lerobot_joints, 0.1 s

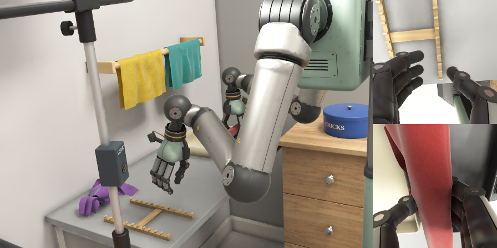R joints 14 -9 25 97 -39 -113 -166, 498 -290 830, -3 1 -100, -100 -2 3, 15, tips 0 -27 144, 23 5 146, 0 5 146, -23 5 146. L joints 3 29 -33 123 67 -110 55, 433 243 871, 21 0 -98, -15 -99 -4, 34, tips 0 27 145, 23 -25 146, 0 -25 147, -23 -25 147. Torso joints 801. Base. Camera -245 1092 1393, 55 -78 -31, -83 -55 -9
{"right_j1.pos": 13.9, "right_j2.pos": -9.5, "right_j3.pos": 25.4, "right_j4.pos": 97.4, "right_j5.pos": -39.3, "right_j6.pos": -112.6, "right_j7.pos": -166.5, "right_grip.pos": 12, "right_thumb_x.pos": 0.0, "right_thumb_y.pos": -27.1, "right_thumb_z.pos": 143.5, "right_index_x.pos": 23.0, "right_index_y.pos": 5.3, "right_index_z.pos": 145.8, "right_middle_x.pos": 0.0, "right_middle_y.pos": 5.4, "right_middle_z.pos": 145.9, "right_ring_x.pos": -23.0, "right_ring_y.pos": 5.4, "right_ring_z.pos": 145.8, "left_j1.pos": 3.0, "left_j2.pos": 29.2, "left_j3.pos": -33.0, "left_j4.pos": 122.6, "left_j5.pos": 67.2, "left_j6.pos": -109.7, "left_j7.pos": 54.5, "left_grip.pos": 27, "left_thumb_x.pos": 0.0, "left_thumb_y.pos": 26.7, "left_thumb_z.pos": 144.8, "left_index_x.pos": 23.0, "left_index_y.pos": -24.6, "left_index_z.pos": 146.3, "left_middle_x.pos": 0.0, "left_middle_y.pos": -24.8, "left_middle_z.pos": 146.5, "left_ring_x.pos": -23.0, "left_ring_y.pos": -25.1, "left_ring_z.pos": 146.8, "t1.pos": 801.4, "forward.pos": 0.0, "left.pos": 0.0, "turn_left.pos": 0.0}

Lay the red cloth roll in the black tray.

{"right_j1.pos": 13.5, "right_j2.pos": -9.8, "right_j3.pos": 25.7, "right_j4.pos": 97.6, "right_j5.pos": -39.4, "right_j6.pos": -113.0, "right_j7.pos": -166.7, "right_grip.pos": 0, "right_thumb_x.pos": 0.0, "right_thumb_y.pos": -15.5, "right_thumb_z.pos": 140.5, "right_index_x.pos": 23.0, "right_index_y.pos": -2.1, "right_index_z.pos": 142.7, "right_middle_x.pos": 0.0, "right_middle_y.pos": -2.1, "right_middle_z.pos": 142.8, "right_ring_x.pos": -23.0, "right_ring_y.pos": -1.2, "right_ring_z.pos": 142.9, "left_j1.pos": 3.0, "left_j2.pos": 29.2, "left_j3.pos": -33.0, "left_j4.pos": 122.6, "left_j5.pos": 67.2, "left_j6.pos": -109.7, "left_j7.pos": 54.5, "left_grip.pos": 27, "left_thumb_x.pos": 0.0, "left_thumb_y.pos": 26.9, "left_thumb_z.pos": 144.7, "left_index_x.pos": 23.0, "left_index_y.pos": -25.2, "left_index_z.pos": 146.2, "left_middle_x.pos": 0.0, "left_middle_y.pos": -24.7, "left_middle_z.pos": 146.6, "left_ring_x.pos": -23.0, "left_ring_y.pos": -24.9, "left_ring_z.pos": 146.5, "t1.pos": 801.4, "forward.pos": -0.1, "left.pos": 0.0, "turn_left.pos": 0.0}
